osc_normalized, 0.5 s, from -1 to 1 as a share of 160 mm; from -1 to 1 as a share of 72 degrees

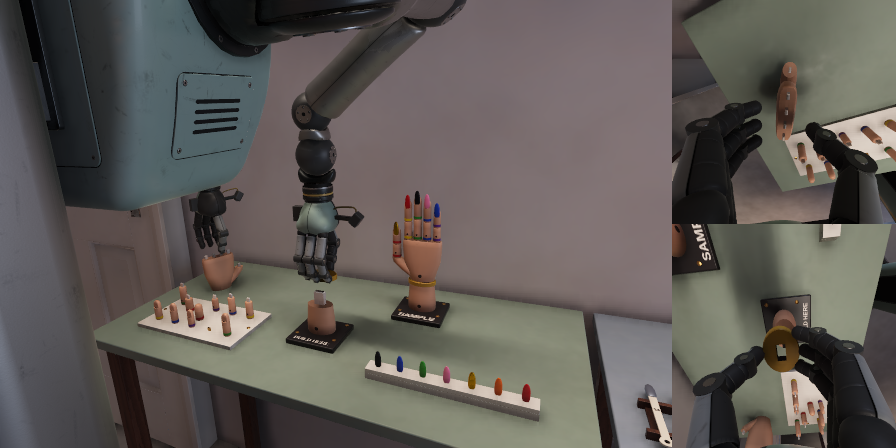R 456 -9 147, -1 0 -100, -100 3 1, 39, tips 0 -32 145, 23 18 146, 0 25 146, -23 19 146. L 573 374 127, 1 3 -100, -42 -91 -3, 51, tips 0 35 145, 23 -34 146, 0 -34 147, -23 -33 147. Base. Camera -251 -394 473, 86 43 -27, 43 -90 -5

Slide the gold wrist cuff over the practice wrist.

[-0.007, 0.041, -0.079, 0.004, 0.001, 0.009, 0.62, 0.000, 0.000, 0.000, 0.000, 0.000, 0.000, 0.000, 0.000, 0.000, 0.000, 0.000, 0.000, 0.001, 0.000, 0.000, 0.000, 0.000, 0.000, 0.20, 0.000, 0.000, 0.000, 0.000, 0.000, 0.000, 0.000, 0.000, 0.000, 0.000, 0.000, 0.000, 0.000, 0.000, 0.000]
